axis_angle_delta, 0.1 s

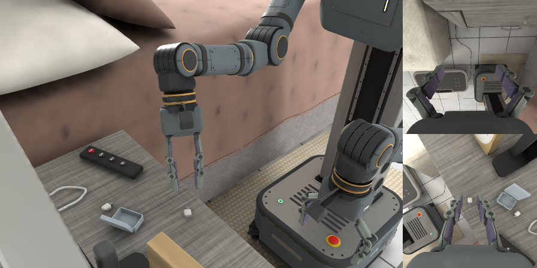R 666 13 781, 23 41 -88, 87 -50 0, 32. L 508 249 697, 8 0 -100, 0 -100 0, 106. Camera 980 445 1301, -50 -62 -61, -77 63 -1

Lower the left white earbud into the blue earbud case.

right position: 0.0 0.0 -2.8
left position: -0.1 0.0 -2.8
